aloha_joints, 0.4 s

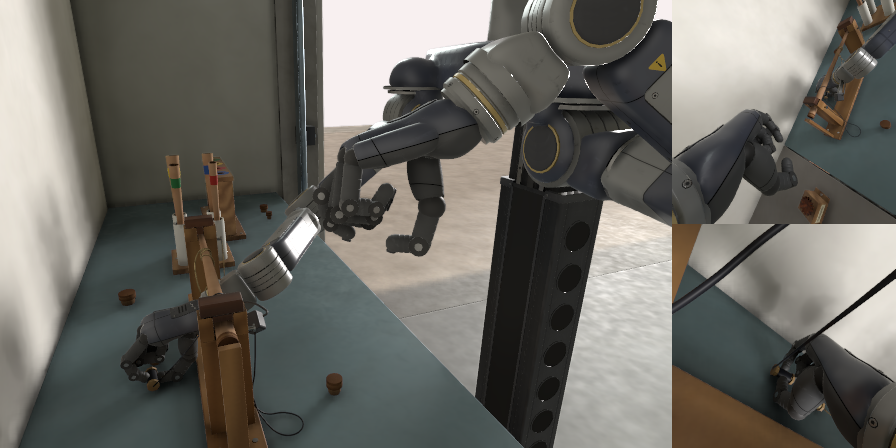R joints 4 49 -72 65 -13 -56 75, 653 30 7, 42 1 -91, 91 3 42, 2, tips 18 34 106, 20 57 108, 6 45 62, -10 43 56, -22 42 51. L joints 85 83 -53 110 97 -80 -14, 431 320 300, 23 5 -97, -79 59 -16, 15, tips 17 -26 106, 17 -68 108, 6 -43 74, -10 -40 66, -22 -39 60. Torso joints 536. Base. Camera 584 643 449, -34 -88 -33, -93 36 0
[1.487, 1.448, -0.924, 1.925, 1.693, -1.394, -0.250, 0.16, 0.017, -0.026, 0.106, 0.017, -0.068, 0.108, 0.006, -0.043, 0.074, -0.010, -0.040, 0.066, -0.022, -0.039, 0.060, 0.075, 0.860, -1.260, 1.126, -0.219, -0.981, 1.307, 0.02, 0.018, 0.034, 0.106, 0.020, 0.057, 0.108, 0.006, 0.045, 0.062, -0.010, 0.043, 0.056, -0.022, 0.042, 0.051, 0.536, 0.000, 0.000, 0.000]

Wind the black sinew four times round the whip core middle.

[1.488, 1.448, -0.923, 1.925, 1.694, -1.394, -0.250, 0.16, 0.017, -0.025, 0.107, 0.017, -0.069, 0.108, 0.006, -0.043, 0.073, -0.010, -0.041, 0.066, -0.021, -0.039, 0.059, 0.086, 0.839, -1.275, 1.162, -0.340, -0.996, 1.375, 0.09, 0.018, 0.029, 0.108, 0.020, 0.062, 0.109, 0.006, 0.044, 0.063, -0.010, 0.042, 0.056, -0.021, 0.042, 0.051, 0.536, 0.000, 0.000, 0.000]
